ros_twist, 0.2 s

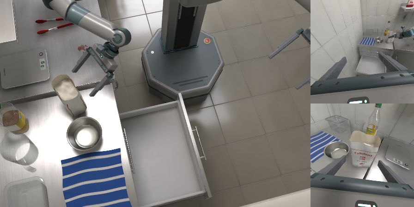R 402 -632 1017, 31 -73 -61, -92 -39 -1, 128. L 661 74 1298, 30 -82 -48, -93 -36 4, 128. Camera 1046 -505 2319, -34 10 -93, 24 97 2

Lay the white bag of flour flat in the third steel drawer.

right_twist: {linear: {x: 0.023, y: -0.070, z: -0.048}, angular: {x: 0.00, y: 0.00, z: 0.00}}
right_gripper: {position: 0.128}
left_twist: {linear: {x: 0.000, y: 0.000, z: 0.000}, angular: {x: 0.00, y: 0.00, z: 0.00}}
left_gripper: {position: 0.128}
